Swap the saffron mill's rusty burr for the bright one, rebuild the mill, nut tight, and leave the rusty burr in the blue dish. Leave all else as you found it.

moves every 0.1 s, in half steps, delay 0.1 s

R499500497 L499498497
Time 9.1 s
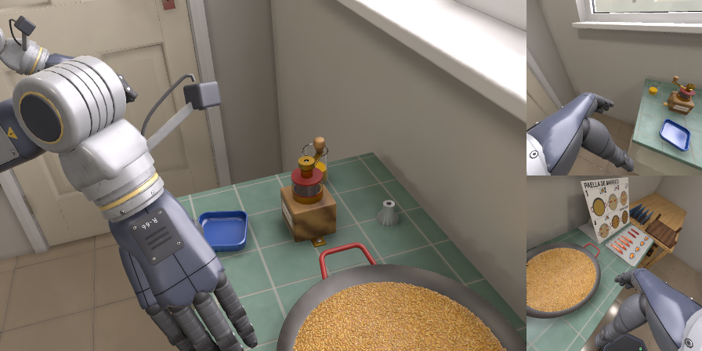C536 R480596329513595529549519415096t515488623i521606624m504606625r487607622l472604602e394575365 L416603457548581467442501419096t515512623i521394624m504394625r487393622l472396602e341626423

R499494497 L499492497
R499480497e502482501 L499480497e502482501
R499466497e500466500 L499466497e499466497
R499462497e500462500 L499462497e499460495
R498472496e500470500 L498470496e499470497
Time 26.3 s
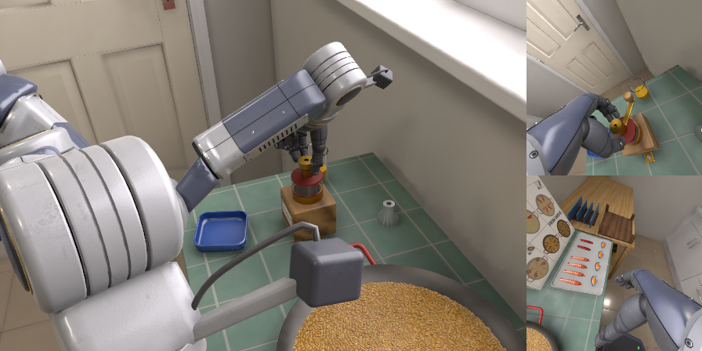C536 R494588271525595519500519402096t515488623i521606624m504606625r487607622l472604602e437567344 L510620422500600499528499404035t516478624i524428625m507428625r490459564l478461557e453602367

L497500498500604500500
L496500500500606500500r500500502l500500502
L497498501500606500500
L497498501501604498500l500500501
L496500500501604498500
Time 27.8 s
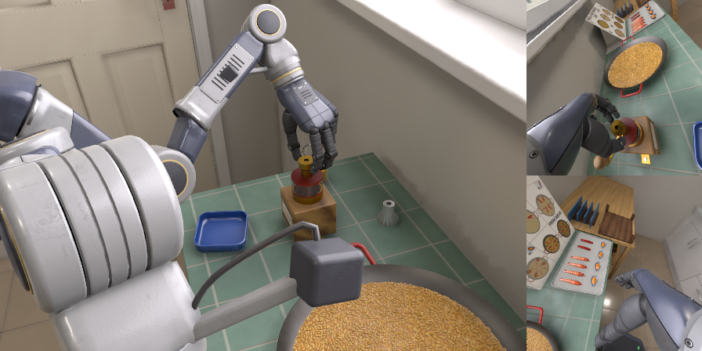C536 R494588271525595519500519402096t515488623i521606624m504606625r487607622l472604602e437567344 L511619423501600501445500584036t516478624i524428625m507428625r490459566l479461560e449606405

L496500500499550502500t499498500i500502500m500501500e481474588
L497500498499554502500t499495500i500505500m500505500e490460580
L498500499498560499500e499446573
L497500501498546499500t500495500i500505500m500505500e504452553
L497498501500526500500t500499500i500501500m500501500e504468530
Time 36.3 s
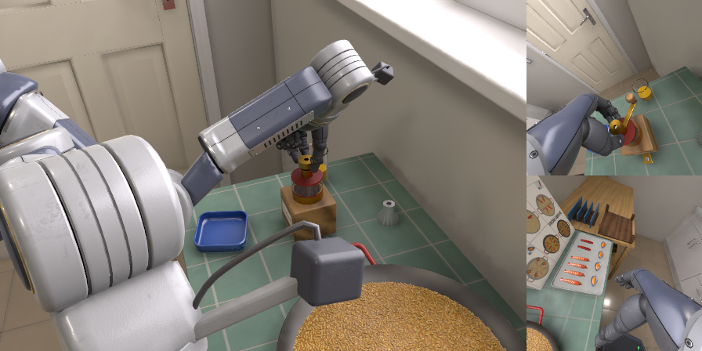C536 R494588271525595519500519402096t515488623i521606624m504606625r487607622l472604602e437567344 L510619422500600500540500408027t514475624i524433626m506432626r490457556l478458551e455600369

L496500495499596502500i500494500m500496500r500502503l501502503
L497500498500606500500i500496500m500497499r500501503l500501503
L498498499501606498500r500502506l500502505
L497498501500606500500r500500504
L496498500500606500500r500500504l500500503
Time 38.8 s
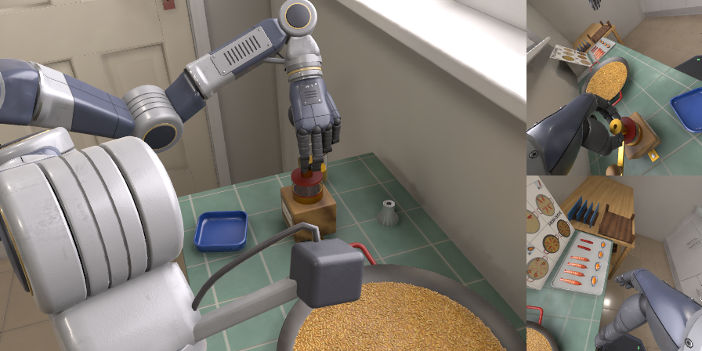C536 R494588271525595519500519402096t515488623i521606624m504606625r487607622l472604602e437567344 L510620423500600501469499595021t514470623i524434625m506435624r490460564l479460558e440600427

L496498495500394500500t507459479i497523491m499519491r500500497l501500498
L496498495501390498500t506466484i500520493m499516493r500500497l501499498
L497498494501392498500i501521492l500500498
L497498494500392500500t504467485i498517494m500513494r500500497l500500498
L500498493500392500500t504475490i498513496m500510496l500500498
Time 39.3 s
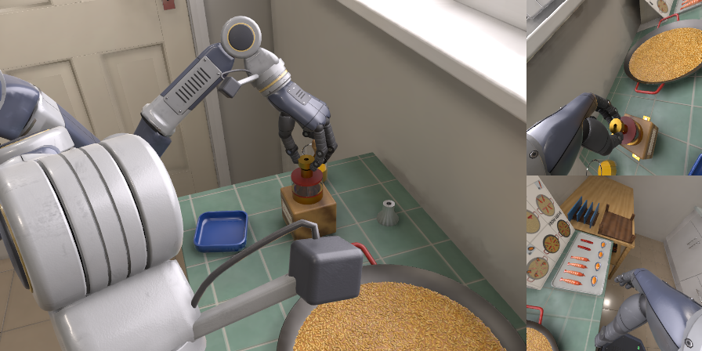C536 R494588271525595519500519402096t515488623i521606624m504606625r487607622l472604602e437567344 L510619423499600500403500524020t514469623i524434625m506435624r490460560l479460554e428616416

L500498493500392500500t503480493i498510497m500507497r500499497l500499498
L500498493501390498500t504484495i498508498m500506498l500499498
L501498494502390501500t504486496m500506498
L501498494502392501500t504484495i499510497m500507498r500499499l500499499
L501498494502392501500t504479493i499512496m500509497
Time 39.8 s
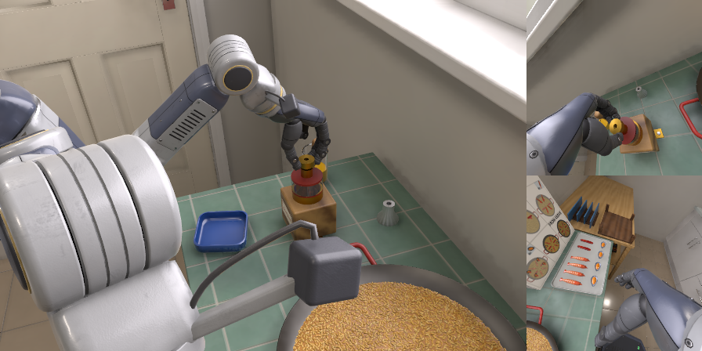C536 R494588271525595519500519402096t515488623i521606624m504606625r487607622l472604602e437567344 L510619422500600499429499430022t514470623i523434625m506434624r490459557l478459551e431619406

L500498496502408501500t505476491i499514496m499510496r500499499
L502498497502432501500t506472489i498516495m499513495r500499499
L502498497502444501500t506471489
L502496497502448501500t507469488i497517494m500514495r499499499e540478468
L501496498502448501500t506471489i497516495m500513495e542480427
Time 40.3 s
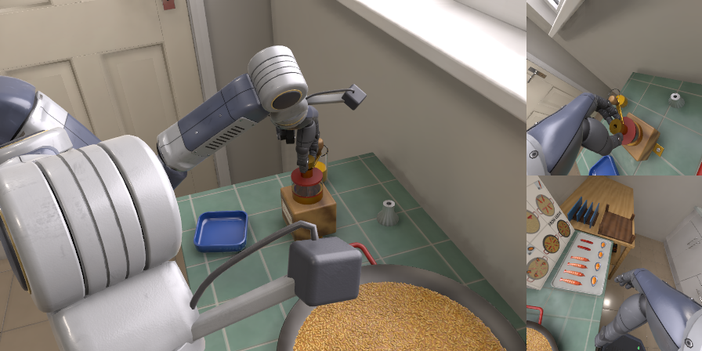C536 R493588271525595518500519402096t515488623i521606624m504606625r487607622l472604602e437567344 L510619422500600500488500401020t514470624i524435625m505436624r490458556l478458551e443613400

L501496498500442500500t506474490i498515495m500511496e547474400
L502496497500438500500t506477492i499512497m500508497e549460399
L502498497502436501500t504484496i499508498m500506498e551446412
L501498498502440501500t501495499i499503499m500502499e548438429
L502498497501448503500t500501500i499499500m500500499e542436448
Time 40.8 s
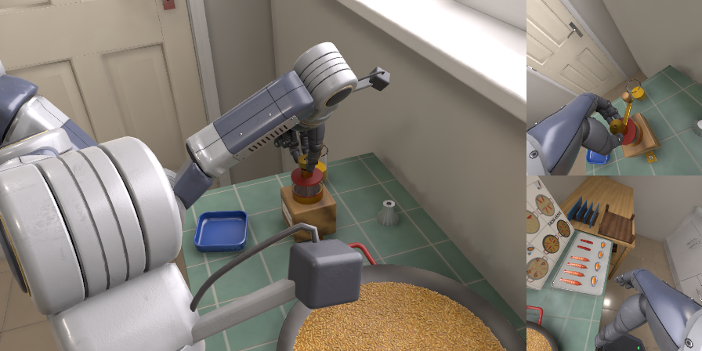C536 R494588270525595519500519402096t515488623i521606624m504606625r487607622l472604602e437567344 L510619422501600500543500410022t514472624i524435625m505435625r489457556l478458551e454603376

L502498497501468503500t500501500i500498500m500498500
L500498496t501503500i500497500m500498500
Lt501504500i500496500m500497500
Lt501505500i500495500m500495500r500501504l501502503
Lt501504500i500498500m501495500r500501503l500501503
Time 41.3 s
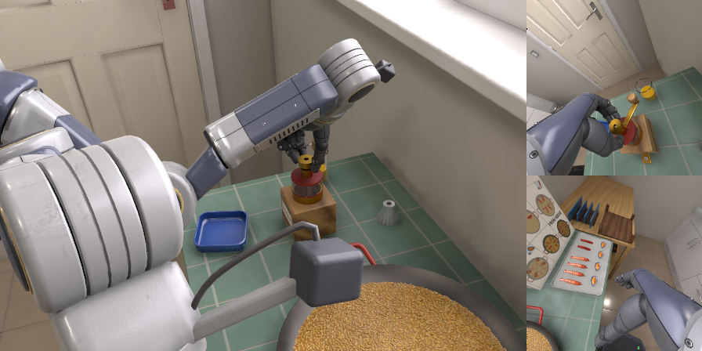C536 R494588271525595519500519402096t515488623i521606624m504606625r487607622l472604602e437567344 L511619422500600500556500417032t514476624i524429625m505430625r489458557l478459552e458597373

Lt501502500i500499500m501498500r500502506l501502505
L497498498l500501503
L495498497e501496491
Lr500500502l500500502
Lr500500502
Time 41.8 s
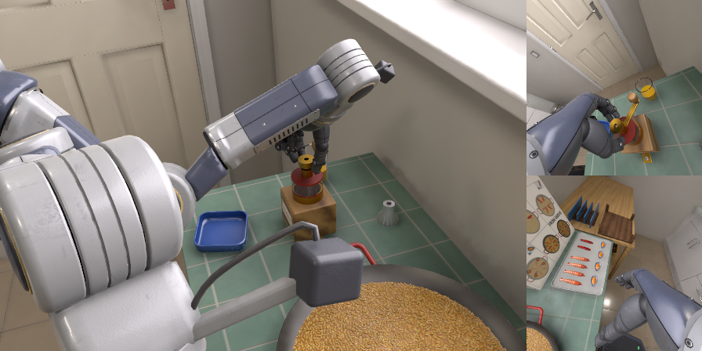C536 R494588271525595519500519402096t515488623i521606624m504606625r487607622l472604602e437567344 L510619422499600500555500417035t515478624i524428625m506428625r490460563l478461557e457597372

L498498499l501500502
Lr500500502
L498498499500512500500l501500501
L497498498500534500500r500500502e481522484
L497500498498562499500l500500501
L495500497498586499500
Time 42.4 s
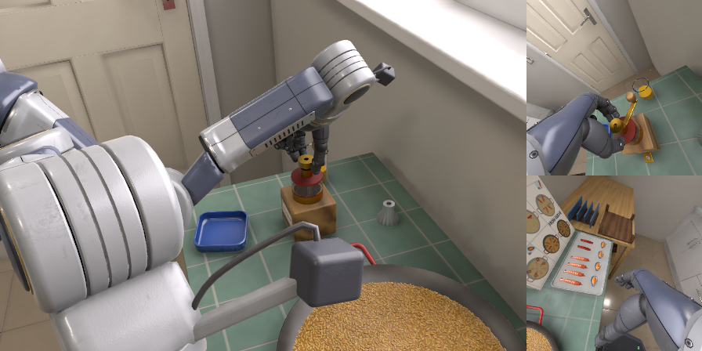C536 R494588271525595519500519402096t515488623i521606624m504606625r487607622l472604602e437567344 L510619421499600500540500408035t515478624i524428625m506428625r490460566l479461559e453602370

L495498497501600498500
L497498498501606498500
L496498500500606500500
L497500501500606500500
L497500501500606500500
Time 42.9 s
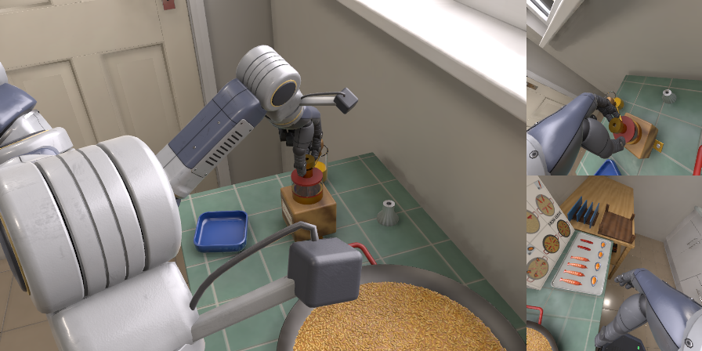C536 R494588271525595519500519402096t515488623i521606624m504606625r487607622l472604602e437567344 L510619421500600500448499415036t515478624i524428625m506428625r490460566l478461560e439616373

L496498500500606500500
L496498502500604500500
L496500502498604499500
L497500501498606499500
L497498501498606499500
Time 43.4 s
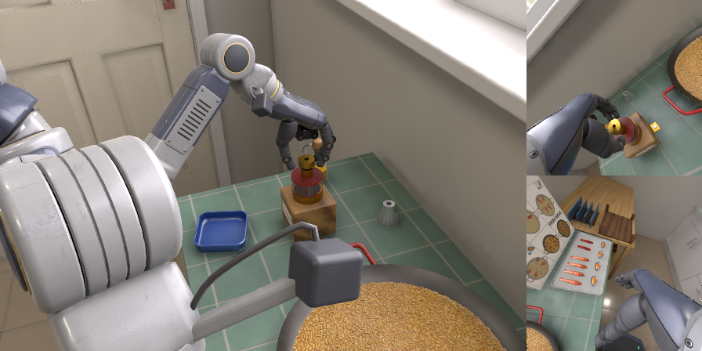C536 R494588271525595519500519402096t515488623i521606624m504606625r487607622l472604602e437567344 L509619422500600500400500497036t515478624i524428625m506428625r490460566l478461560e441616385

L499498502498606499500e545458558
L499498502499606502500
L500496500500596500500e529458573
L498496499498574499500e498478591
L497498501498558499500e480482597
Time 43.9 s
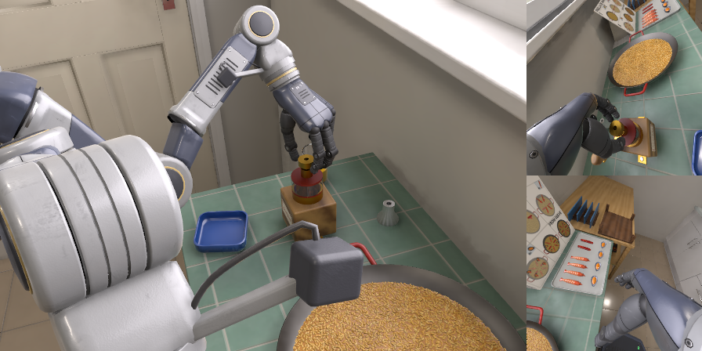C536 R494588271525595519500519402096t515488623i521606624m504606625r487607622l472604602e437567344 L510619422501600501439500579036t515478624i524428625m506428625r490460566l478461560e448606404

L496500500499554502500i500501500e480474590
L497500498500556500500t500495500i500505500m500504500e489460582
L498500499500560500500e498446575
L498498499500548500500i500505500m500504500e503450555
L497498501497528501500t500496500i500504500m500504500
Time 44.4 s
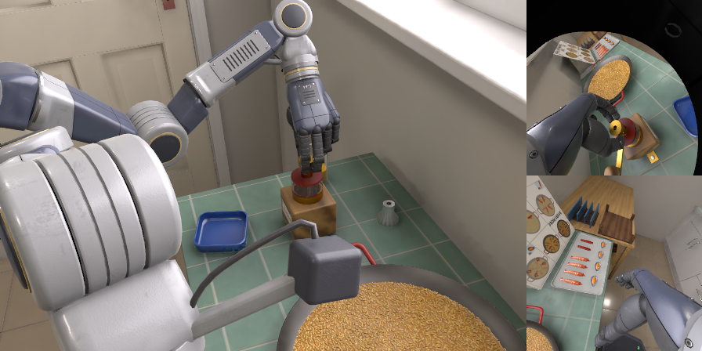C536 R494588271525595519500519402096t515488623i521606624m504606625r487607622l472604602e437567344 L510619422500600501488499599027t515474624i524433625m506432625r490460566l478461560e446596425

L498498499498498499500t500499500i500501500m500500501e492492518
L498498496500466500500t502484496i499508498m500507498r500500498l501500498e471518518
L497498498500434500500t503470489i498515495m499513494r500500497
L497498498500410500500t504468487i498516494m499516493l501500497
L496498495500396500500t504470488i498516494m499516493r500500497
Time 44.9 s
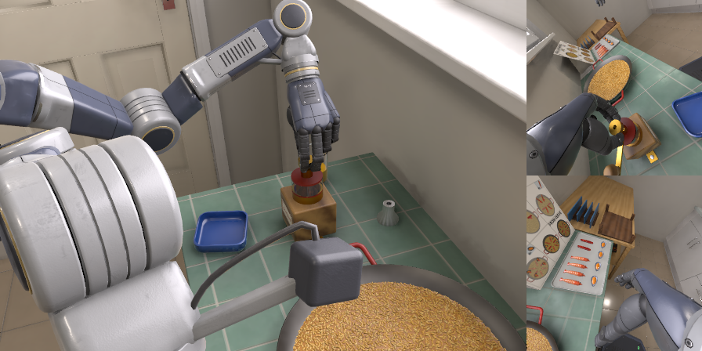C536 R494588271525595519500519402096t515488623i521606624m504606625r487607622l472604602e437567344 L510619423500600500462500592021t515470624i524436625m506434625r490460564l479461558e437604426

L496498495501392498500r500500497l501500497
L498498496500390500500i497515495r500500497
L498498496500390500500t504473490i497513496m500514495r500500497l500500498
L498498496500392500500t503478492i498511497m500512496r500499497l500500498
L498498496502392501500t503481494i498510497m500511496l500500498
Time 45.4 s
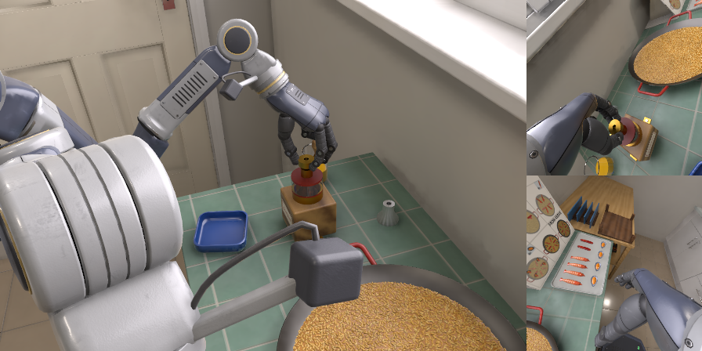C536 R494588271525595519500519402096t515488623i521606624m504606625r487607622l472604602e437567344 L510619422500600500401500516020t514470624i524436625m506433625r490460560l479461554e427618414

L499498495502392501500t502486496i498508498m500509497r500499497l500499498
L499498495502392501500t502489497i498507498m500508497
L498498496501390503500t502492498i499506499m500507498r500499498l500499499
L498498496501390503500m500506498l500499499
L496498495502404501500i499507498m500508497r500498499l500499499
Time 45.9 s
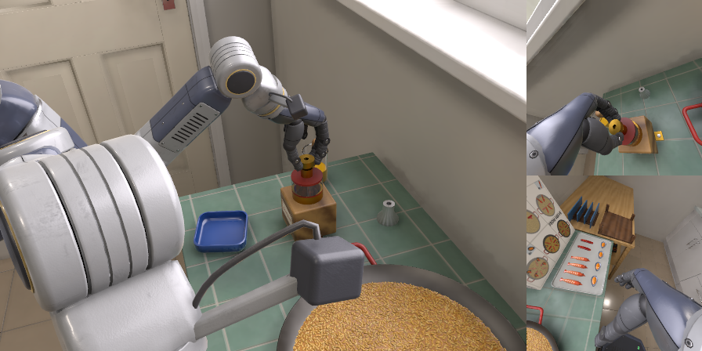C536 R494588271525595518500519402096t515488623i521606624m504606625r487607622l472604602e437567344 L510619422500600499435500424022t515470624i524435626m506433625r490459557l478459552e434618405

L497498494502426501500
L498498496501438503500t500492498
L498496496501442503500t500489497e545478443
L498496496501440503500t501487496i498508498m499509497e547476403
L497498494499438502500t501485496e549466392
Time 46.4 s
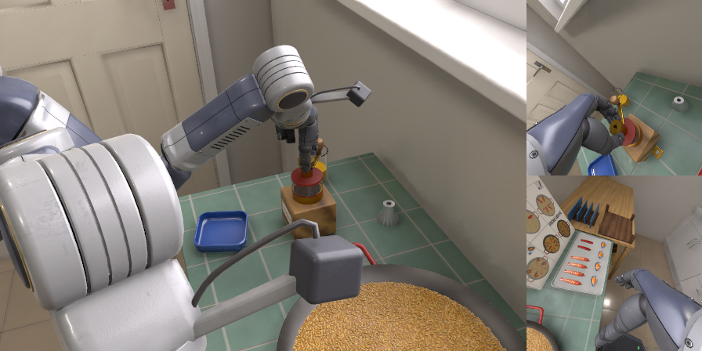C536 R494588271525595518500519402096t515488623i521606624m504606625r487607622l472604602e437567344 L510619422501600500496500400022t515471624i524436625m507434625r490457556l478459551e446612392

L497498494499436502500t501486496i499507498e549454404
L497498494501438503500t500492498i500504499m500504499e549442420
L497498494501442503500t500499500i500501500m500501500e546436437
L498498492499466502500t500502500i500499500m500499500e531450451
L498498492499510502500t500503500i499497500m500497500
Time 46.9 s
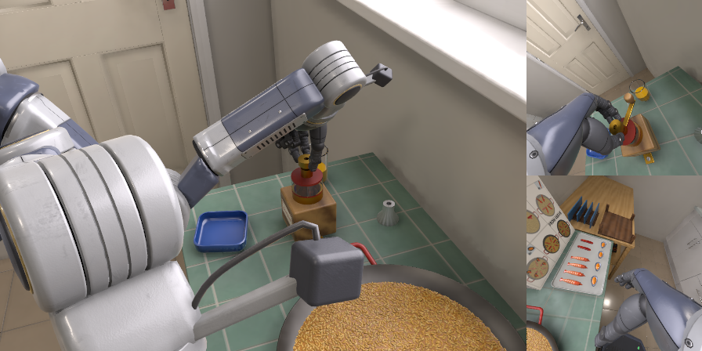C536 R494588271525595519500519402096t515488623i521606624m504606625r487607622l472604602e437567344 L510619422501600500550500413023t516472624i524435626m506433626r490457556l478459551e456599372

L497498494499554502500t500504500i499497500m500497500e472530481
L497500494499586502500t500505500i499494500m500496500r500501502l500501501
L496500495500600500500i500495499m500498500r500502504l500501504
L497498498500606500500t499502500i500496499r500501503l500501503
L497498498500606500500i500499500r500501506l501501505
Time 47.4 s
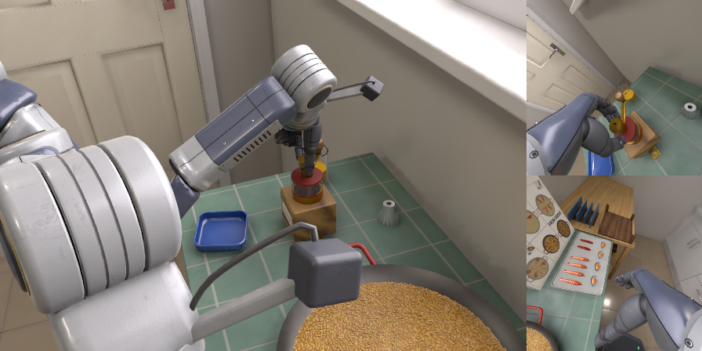C536 R493588270525595519500519402096t515488623i521606624m504606625r487607622l472604602e437567344 L510619421500600499488499401034t516477624i524428625m506428626r490459559l478460553e444612370

L496498500500606500500i500501500
L496500500500606500500r500500504l500500503
L497498501501606498500r500500502l500500502
L497498501499604497500r500500502
L497500501498604499500
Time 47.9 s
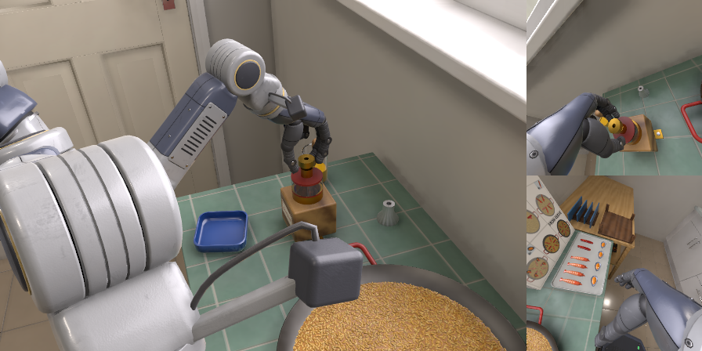C536 R494588271525595519500519402096t515488623i521606624m504606625r487607622l472604602e437567344 L509619422500600500410500457035t515478624i524428625m506428626r490459565l478460558e438618379

L497500501499606502500r500501501l501500501
L497498501500606500500
L499498502498606499500e545460558
L499498502497606501500
L500496500498598499500e528458574
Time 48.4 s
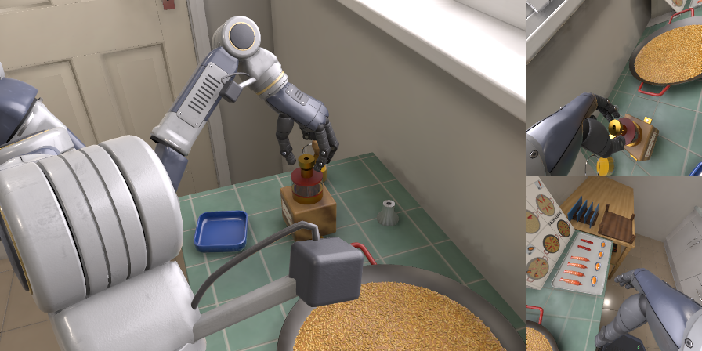C536 R494588271525595519500519402096t515488623i521606624m504606625r487607622l472604602e437567344 L510619422500600500415500552035t515478624i524428625m506428626r490460566l479461559e448609394

L500496500500578500500e499474594
L497498501500562500500e480480602
L496500500499556502500t500499500i500501500m500502500e480472595
L497498498499558502500t500495500i500504500m500506500e490458585
L498500499500560500500i500504500e498446575
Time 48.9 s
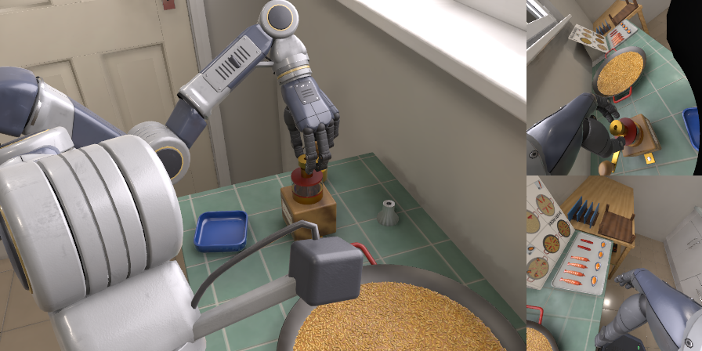C536 R494588271525595519500519402096t515488623i521606624m504606625r487607622l472604602e437567344 L510619422500600501467499594033t515477624i524429625m506430626r490460566l479461559e446601419

L498500499498548499500t500496500i500504500m500505499e502450552
L498498499498528499500t500501500i500504500m500502500
Lt501486496i499506498m500507497r500500499e503486511
L497498498500502500500t503468488i498514495m499516493r500500497l500500497
Lt504465485i498515494m499516492
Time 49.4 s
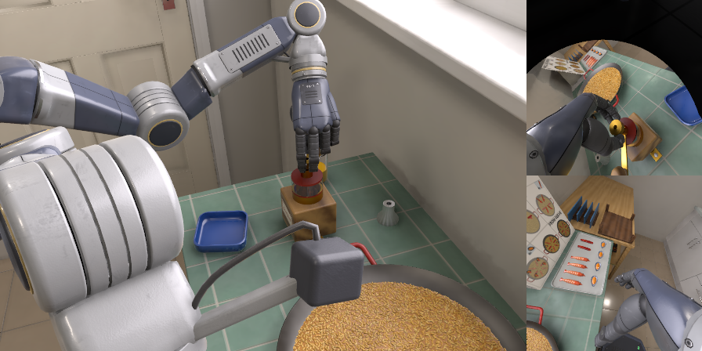C536 R494588271525595519500519402096t515488623i521606624m504606625r487607622l472604602e437567344 L510619422500600500497500600022t515472624i523435625m506436625r490460565l479461559e446594427

L497496498t504467486i498515495m500517493r500500497
Lt504469487m500516493r500500497l501500498
L495496497500484500500i498516495r500500497l501499498e489508507
L495496497500460500500t504471488i498515495r500500497l500499498e471524511
L496496495500432500500t504472489i498514496m500515494r500500497l500500498
